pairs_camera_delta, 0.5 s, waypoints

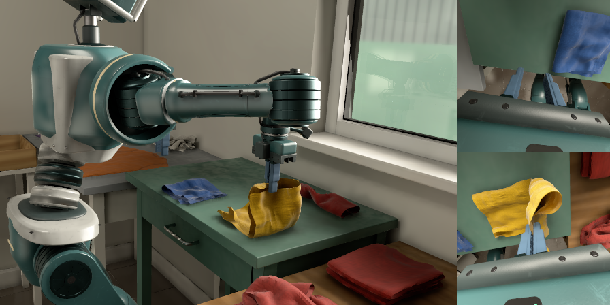R 103 83 1172, -4 97 24, 56 23 -80, 2. L -208 -8 1503, -5 97 24, 49 23 -84, 38. Base. Camera 1291, 4 -97 -24

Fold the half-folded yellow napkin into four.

R: position x=-18 y=-1 z=+30 rotation rx=-9.1 ry=+1.0 rz=-6.1 grip=+2
